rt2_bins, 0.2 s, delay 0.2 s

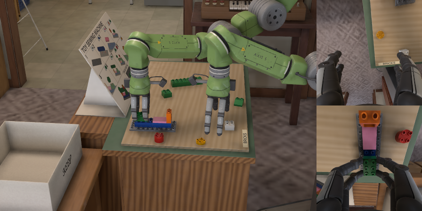R 658 -155 60, 0 0 -100, 33 94 0, 25, tips 18 -19 146, 18 22 146, -18 21 146, -18 -20 146. L 468 72 135, 0 0 -100, -51 -86 0, 126, tips 18 74 147, 18 -74 147, -18 -74 147, -18 74 147. Base. Camera 968 1285 891, -22 -85 -48, -97 26 -2

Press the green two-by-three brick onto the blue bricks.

0 127 129 128 128 128 128 234 128 128 128 128 128 128 128 128 128 128 128 128 128 128 128 128 128 128 0 128 128 128 128 128 128 128 128 128 128 128 128 128 128 128
